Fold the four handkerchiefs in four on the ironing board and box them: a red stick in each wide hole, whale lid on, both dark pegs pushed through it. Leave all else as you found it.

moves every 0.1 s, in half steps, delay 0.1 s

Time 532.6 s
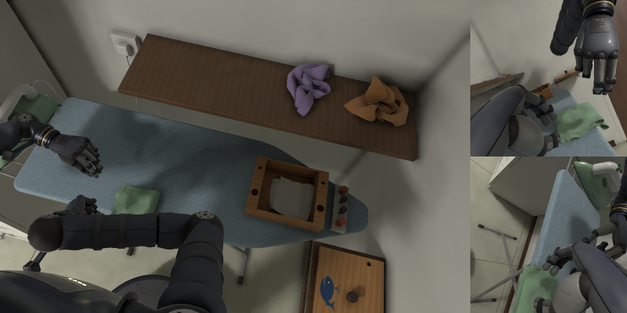C562 R426714312547587514429527565049t515515624i524579625m507579625r490540566l478539559e500677295 L412716348551577462420559512017t515469624i524437626m506437625r490460566l479461560e335668308

R539492501509502529500 L490484502497486514500
R539492501509500531500 L490484502497484514500
R538496499509500531500 L492486501497482516500
R535498497510502533500 L492486501497484516500
R530498495510502533500 L493488498497484516500
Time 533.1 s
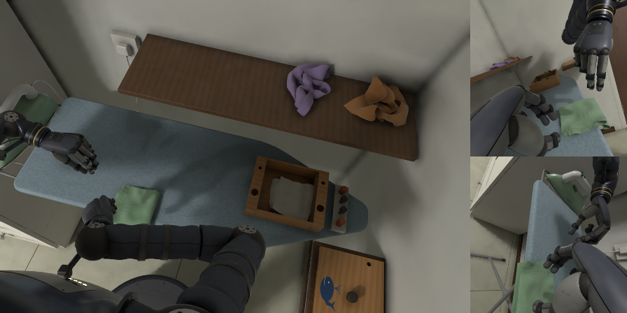C562 R436713312520595522426500568052t515514624i524580625m507580625r490540566l478539559e524677285 L409712349545583467412547498017t515469624i524437626m506437625r490460566l479461560e327661305

R528498494511500530500 L496490500497484514500
R522502492515502529500 L496490500496486512500
R519504489517506528500 L496490501495486510500
R519506487519506527500e546500434 L498492501495488508500
R519510489521506526500 L498494501495488508500
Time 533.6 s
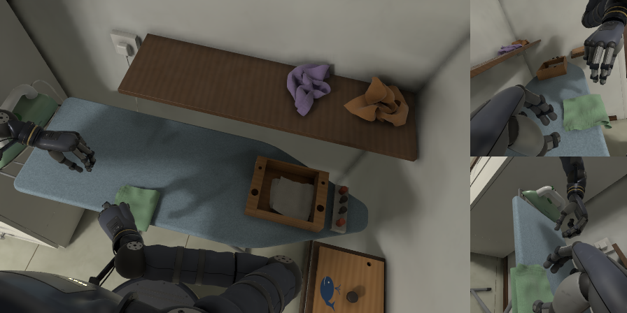C562 R441713310495593536432471568052t515514624i524580625m507580625r490540566l478539559e541677268 L408710349539587469408536484017t515469624i524437626m506437625r490460566l479461560e322656303

R517512489521506526500 L498494501495488508500
R517514489521506526500 L498494501495488508500
R515518490521506526500 L500494500495488508500
R514520491520506525500 L498494501495488510500
R512522491520506525500e501506440 L500494500493488509500
